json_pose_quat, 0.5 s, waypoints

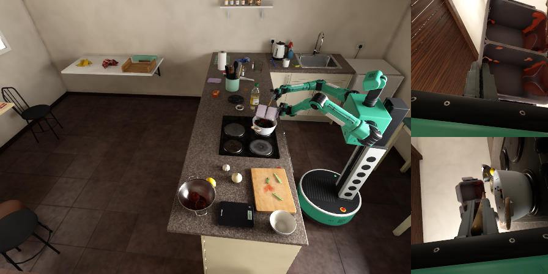R 724 -289 190, 52 86 -5, 1 -6 -100, 8. L 704 -24 259, 80 46 38, 11 50 -86, 2. Base. Camera 835 1632 1305, 21 -73 -65, -97 -25 -3
{"right": {"position": [0.724, -0.289, 0.190], "rotation": [0.661, -0.701, 0.180, -0.198], "gripper": 0.008}, "left": {"position": [0.704, -0.024, 0.259], "rotation": [0.785, -0.421, 0.367, -0.267], "gripper": 0.002}, "base": [0.000, 0.000, 0.000]}

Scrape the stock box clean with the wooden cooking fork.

{"right": {"position": [0.705, -0.302, 0.154], "rotation": [0.720, -0.641, 0.184, -0.192], "gripper": 0.000}, "left": {"position": [0.704, -0.025, 0.258], "rotation": [0.785, -0.420, 0.367, -0.268], "gripper": 0.000}, "base": [0.000, 0.001, 0.000]}
